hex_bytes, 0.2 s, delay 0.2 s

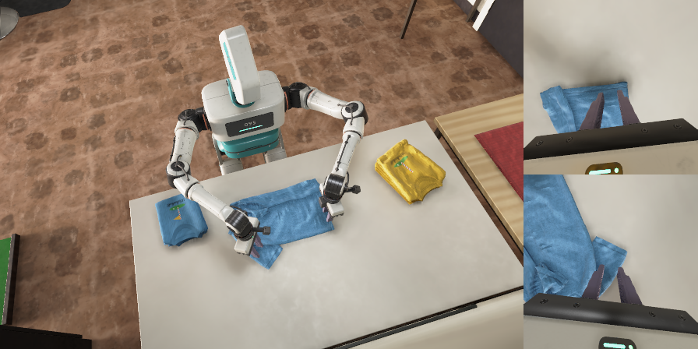R -104 1271 375, 18 98 -8, -29 -3 -96, 32. L 180 1279 518, 1 100 -2, 27 -2 -96, 32. Base. Camera 1344, -6 87 49, 100 7 0

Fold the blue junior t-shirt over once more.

8618798827FC81985DC0580187C857814806801C02800800800
